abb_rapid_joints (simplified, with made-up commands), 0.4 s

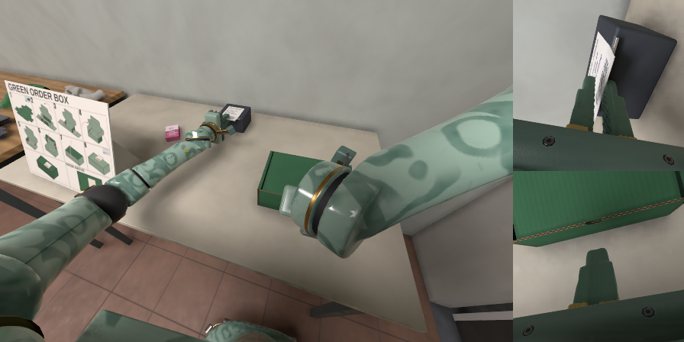R joints 129 14 -109 136 104 -98 158, 405 -53 134, 50 -4 -87, -8 -100 0, 0. L joints 60 32 -47 71 -3 -25 -21, 795 270 84, 98 -9 -17, -17 1 -99, 10. Torso joints 213. Base. Head 12 48. Camera 200 16 464, 65 14 -74, 21 -98 0
T_ROB_R: MoveAbsJ [129.4,14.3,-108.6,136.4,103.9,-98.2,158.3], v10, fine, tool0;
T_ROB_R: g_MoveTo 0.0;
T_ROB_L: MoveAbsJ [60.1,32.1,-47.5,71.1,-3.3,-25.2,-20.5], v10, fine, tool0;
T_ROB_L: g_MoveTo 9.8;
Set_torso [213.4];
Set_base [0.0,0.0,0.0];
Set_head [12.0,48.0];

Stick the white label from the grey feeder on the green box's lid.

T_ROB_R: MoveAbsJ [129.5,14.3,-108.6,136.5,104.0,-98.2,158.5], v10, fine, tool0;
T_ROB_R: g_MoveTo 0.1;
T_ROB_L: MoveAbsJ [61.4,33.8,-49.0,73.4,0.7,-27.7,-20.9], v30, fine, tool0;
T_ROB_L: g_MoveTo 0.1;
Set_base [-0.1,0.0,0.0];
